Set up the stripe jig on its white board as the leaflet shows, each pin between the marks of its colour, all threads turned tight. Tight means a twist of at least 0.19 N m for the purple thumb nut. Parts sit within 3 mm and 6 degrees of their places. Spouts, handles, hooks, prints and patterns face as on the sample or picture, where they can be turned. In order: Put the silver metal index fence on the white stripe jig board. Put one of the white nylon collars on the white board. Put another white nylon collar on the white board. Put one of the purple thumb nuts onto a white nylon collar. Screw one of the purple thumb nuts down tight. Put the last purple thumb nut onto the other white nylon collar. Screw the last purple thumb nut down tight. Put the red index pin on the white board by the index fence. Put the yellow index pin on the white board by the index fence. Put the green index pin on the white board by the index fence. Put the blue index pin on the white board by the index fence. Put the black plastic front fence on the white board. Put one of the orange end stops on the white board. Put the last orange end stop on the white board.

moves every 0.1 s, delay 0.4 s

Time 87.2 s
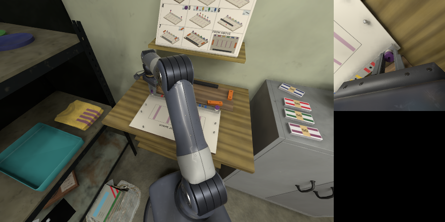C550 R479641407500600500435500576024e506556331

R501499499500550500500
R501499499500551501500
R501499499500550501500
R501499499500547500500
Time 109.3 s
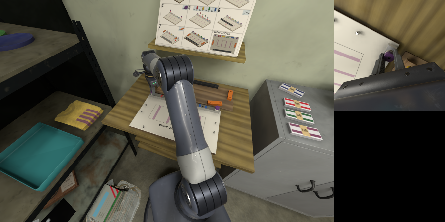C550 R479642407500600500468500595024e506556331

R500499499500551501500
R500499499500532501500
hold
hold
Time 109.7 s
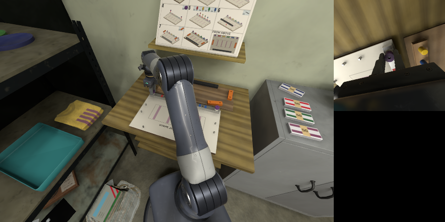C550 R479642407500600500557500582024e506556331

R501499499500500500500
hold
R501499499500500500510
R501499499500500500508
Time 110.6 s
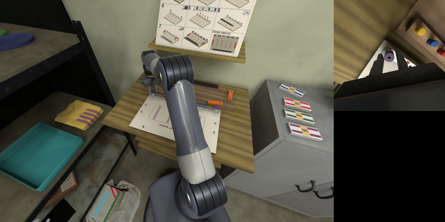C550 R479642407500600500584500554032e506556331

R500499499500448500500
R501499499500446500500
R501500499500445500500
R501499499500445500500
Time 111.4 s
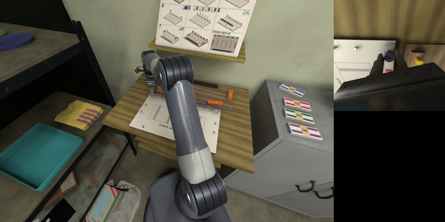C550 R479642407500600500493500600032e506556331

R500499500500446500500
R501499500500444500500
R501499499500445500500
R501499499500446500500
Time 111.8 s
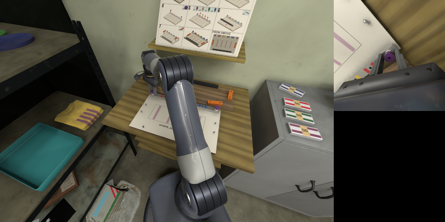C550 R479642407500600500416500555032e506556331

R501499499500446500500
R501499499500446500500
R501499499500445501500
R500499499500446500500
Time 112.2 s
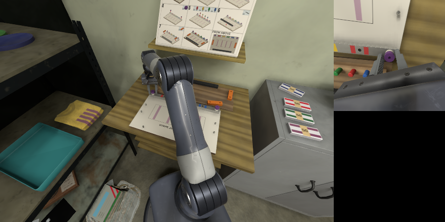C550 R479642407500600500401500484032e506556331

R500499499501445500500
R500499499500445500500
R501499500500446500500
R501500500500445500500
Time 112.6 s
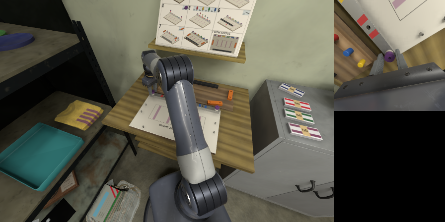C550 R479642407500600499445499416032e506556331

R501499499500446500500
R501499499501446500500
R501499499501445500500
R501499499500445500500
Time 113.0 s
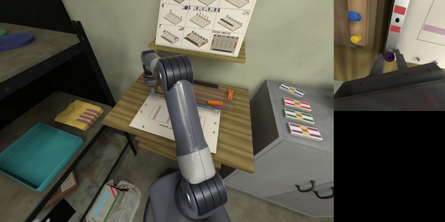C550 R479642407500600500525500403032e506556331

R500499499500446500500
R500499499500449500500
R501499499500468500500
R501499499500489500500
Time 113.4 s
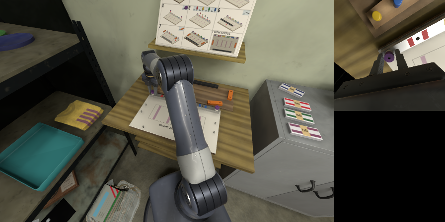C550 R479642407500600500593500462032e506556331

hold
R501499499500500501468
hold
hold
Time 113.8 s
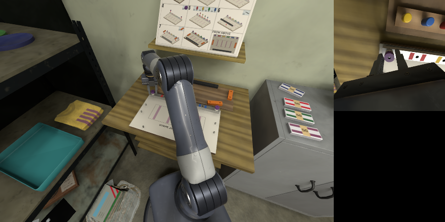C550 R479642407500600500599500511032e506556331

R501499500
R501499500500504499500
R501499500500522500500
R501499500500541500500
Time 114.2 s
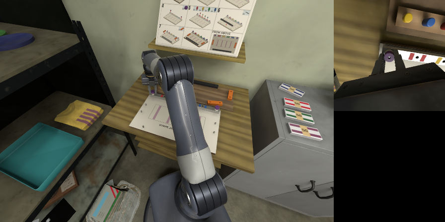C550 R479642407499600500599501511024e507556331

R501499500500551500500
R501499500500553500500
R501499500500552500500
R501499500500553500500
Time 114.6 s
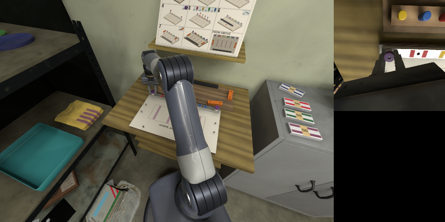C549 R479642407500600499599500488024e506556331

R501499500500553500500
R501499499500552500500
R501499499500552500500
R501499499500552500500
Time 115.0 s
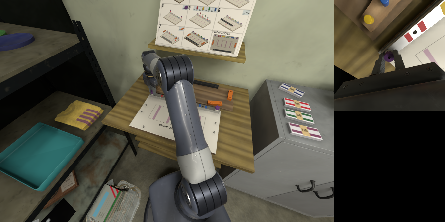C549 R479642407500600500562500422024e506556331

R501499499500553500500
R501499499500552500500
R501499499499552500500
R501499499499552500500
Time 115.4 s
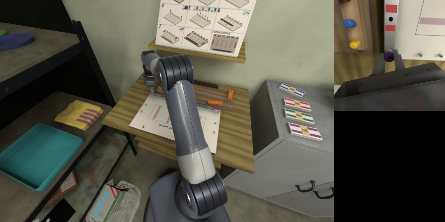C550 R479642407500600500488500401024e506556331

R501499499500552500500
R501499499500552501500
R501499499500551501500
R501499499500552500500
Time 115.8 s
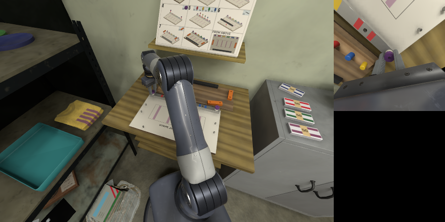C550 R479642407500600500421500439024e506556331

R501499499500552500500
R501499499500552501500
R501499499500552501500
R501499499500552500500
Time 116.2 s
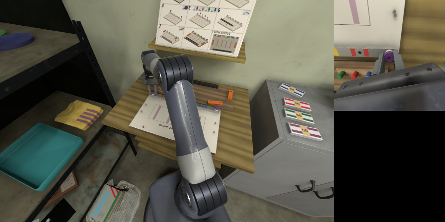C550 R479642407500600500401500513024e506556331

R501499499500553500500
R501499499500552500500
R501499499500552500500
R501499499500549500500
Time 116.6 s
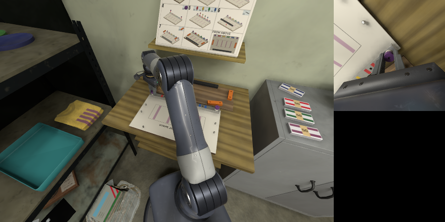C550 R479642407500600500447500585024e506556331

R500499499500531501500
R500499499500512501500
hold
hold
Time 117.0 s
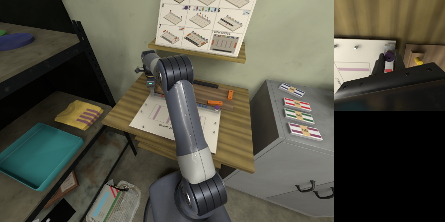C550 R479642407500600500511500599025e506556331

R501499499500513500500
R501499499500524500500
R501499499500517500500
R500499500500507500500
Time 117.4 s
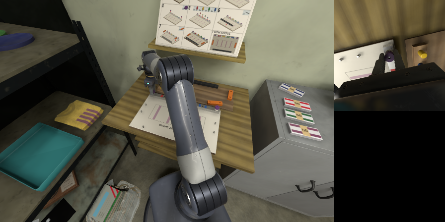C550 R479642407499600500530500596024e506556331

hold
hold
R500499500500501500512
hold
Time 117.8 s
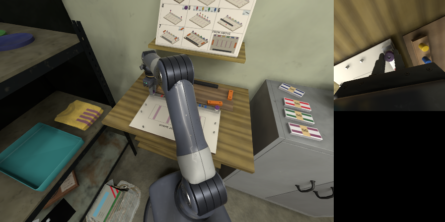C550 R479642407500600500550500587024e507556331

hold
hold
hold
hold
R501490498501500501500
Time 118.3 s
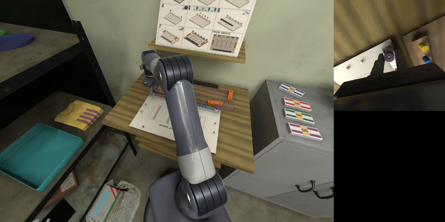C549 R479642407500600500551500586033e506556331

R502480498502500502493
R505472498504502506500
R509469499507503511500
R515477501509504513500
R519491505509505514500
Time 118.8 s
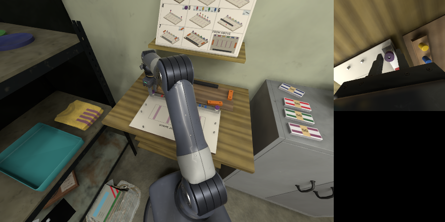C550 R479639407499600501551500586036e507554329

R525506510509506514500
R529514513510507513500
R530513513510507513500
R529508511511507512500
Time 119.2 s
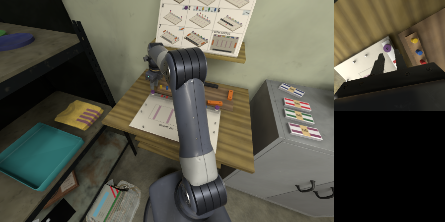C549 R483629407486598510555499584029e513547323

R528503510511507512500
R526499508511507512500
R524498509510507512500
R522498509509506511500
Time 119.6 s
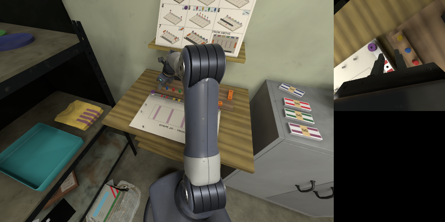C549 R494634412468591526563500578029e522544320

R518502507507505508500
R512506504505504505500
R505504502
R502501500
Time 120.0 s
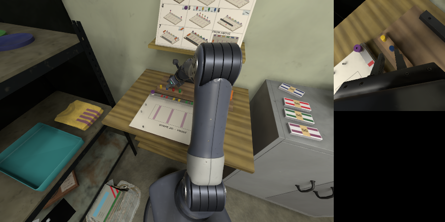C549 R506634416456578544571500570029e530542319

hold
hold
hold
hold
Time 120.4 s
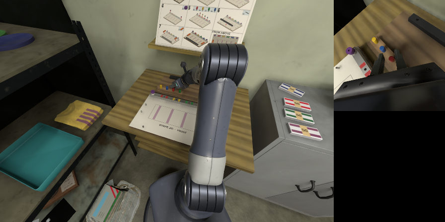C549 R512636419453571553575501566029e533543320

R499499500
hold
R499499499
hold
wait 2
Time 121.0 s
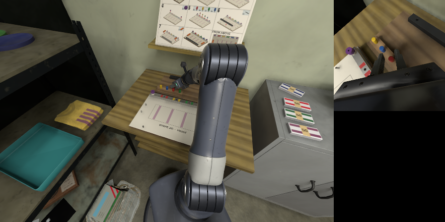C549 R511636419453571553575500566029e533543320

R501508499
R501515499500499501500
R501517499
R500515499
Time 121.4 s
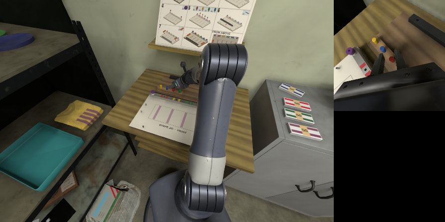C549 R511636419453571553575500566029e533543320

R500508499
hold
hold
R500499499500500500471
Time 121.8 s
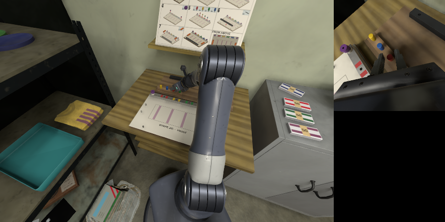C550 R511643419452571552574501567029e534546324

hold
hold
hold
hold
hold
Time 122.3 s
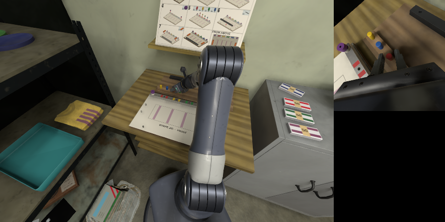C549 R511644419452571552574501567028e534546324

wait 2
R501494499
R500487499
R499482498
R496480495
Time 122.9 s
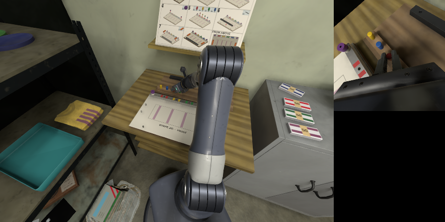C549 R511644419452571552574501567015e534546324

R486483484
R476488473500501500500
R472491468
R473494468
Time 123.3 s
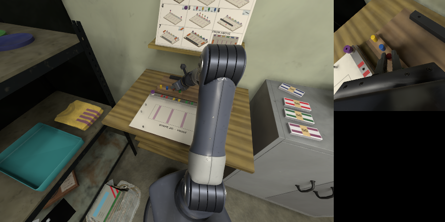C550 R511638418452571552574501567015e533544322

R481501476500500501500
R490506487
R495505494
hold
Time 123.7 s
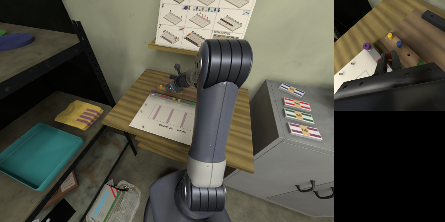C549 R501633407453571553575501566015e529538312

hold
R501499500
hold
hold
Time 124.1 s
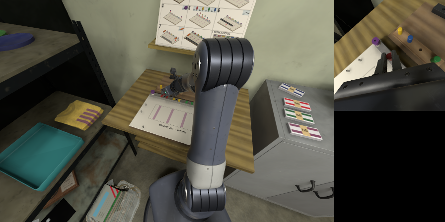C549 R496635402452570553575502566015e527536308

R500501500
R500504500500501499500
R500505500
R500505499
R501505499
R501506499
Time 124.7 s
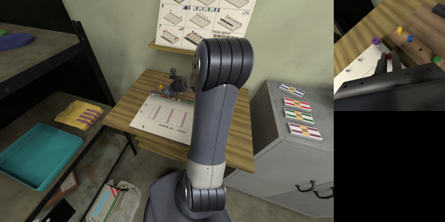C549 R496635402452570553575501566015e527536308

R501509499
R500511500
R500507500
hold
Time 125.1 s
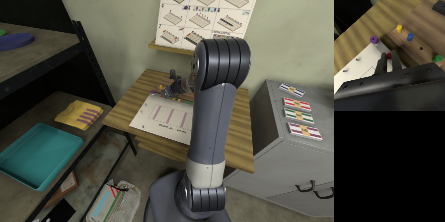C549 R496638402453571553576501565015e527537309

hold
R500500499500500500511
R500499499
hold
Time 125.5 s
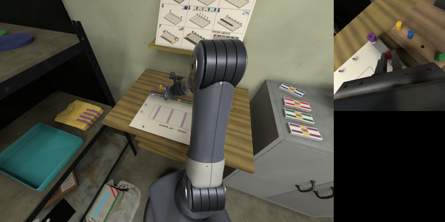C549 R496641402453571553576501565015e527538312

hold
hold
hold
hold
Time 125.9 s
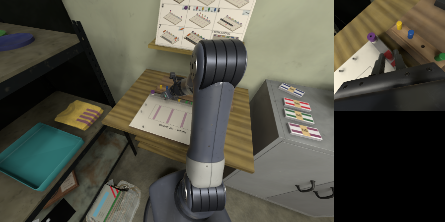C549 R496641402453571553576501565026e527538312

R500492501
R498484503500500500503
R492478508501499501500
R487477517501498501500
R489488529
R494499538500501499500
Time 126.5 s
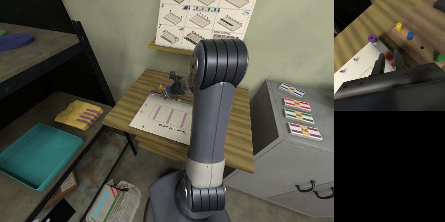C549 R496639402453571553576501565026e527538311

R497504540
R496504537500501499500
R497506525
R499508513
